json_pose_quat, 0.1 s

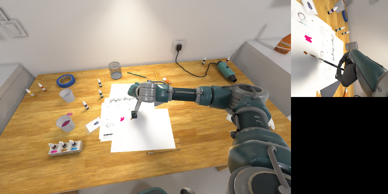R 560 -124 78, 30 -37 -88, 76 65 -1, 0, tips 18 36 106, 20 53 109, 7 44 64, -11 42 58, -22 41 52. Base. Head -17 50. Camera 127 -26 614, 61 -19 -77, -29 -96 0
{"arm": {"position": [0.560, -0.124, 0.078], "rotation": [0.220, 0.405, 0.881, -0.107], "gripper": 0.000, "thumb": [0.018, 0.036, 0.106], "index": [0.020, 0.053, 0.109], "middle": [0.007, 0.044, 0.064], "ring": [-0.011, 0.042, 0.058], "little": [-0.022, 0.041, 0.052]}, "base": [0.000, 0.000, 0.000], "head": [-0.297, 0.871]}

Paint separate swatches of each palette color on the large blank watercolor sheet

{"arm": {"position": [0.548, -0.107, 0.082], "rotation": [0.221, 0.404, 0.881, -0.107], "thumb": [0.018, 0.040, 0.104], "index": [0.020, 0.049, 0.106], "ring": [-0.011, 0.043, 0.058], "little": [-0.021, 0.041, 0.052]}}
